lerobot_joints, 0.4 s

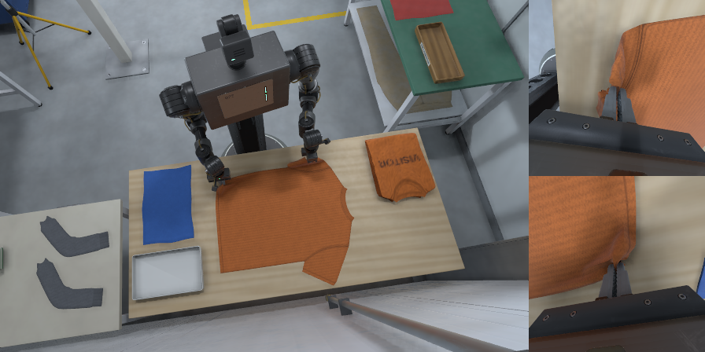R joints -27 -3 0 129 -21 -99 31, 247 -225 51, 7 -1 -100, -19 -98 0, 3. L joints -17 14 -20 130 23 -104 81, 293 239 78, 10 -2 -99, 98 -19 11, 5. Torso joints 830. Base. Camera 807 -106 1590, -32 6 -95, 32 95 -5
{"right_j1.pos": -26.6, "right_j2.pos": -2.8, "right_j3.pos": 0.1, "right_j4.pos": 128.8, "right_j5.pos": -21.3, "right_j6.pos": -98.7, "right_j7.pos": 30.6, "right_grip.pos": 3, "left_j1.pos": -16.8, "left_j2.pos": 14.1, "left_j3.pos": -20.3, "left_j4.pos": 129.7, "left_j5.pos": 23.0, "left_j6.pos": -104.0, "left_j7.pos": 80.9, "left_grip.pos": 4, "t1.pos": 830.0, "forward.pos": 0.0, "left.pos": 0.0, "turn_left.pos": 0.0}

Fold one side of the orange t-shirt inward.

{"right_j1.pos": -23.8, "right_j2.pos": -3.3, "right_j3.pos": 0.8, "right_j4.pos": 129.6, "right_j5.pos": -20.4, "right_j6.pos": -100.5, "right_j7.pos": 28.8, "right_grip.pos": 0, "left_j1.pos": -9.8, "left_j2.pos": 12.7, "left_j3.pos": -20.2, "left_j4.pos": 128.5, "left_j5.pos": 22.0, "left_j6.pos": -108.3, "left_j7.pos": 81.3, "left_grip.pos": 6, "t1.pos": 830.0, "forward.pos": 0.0, "left.pos": 0.0, "turn_left.pos": 0.0}
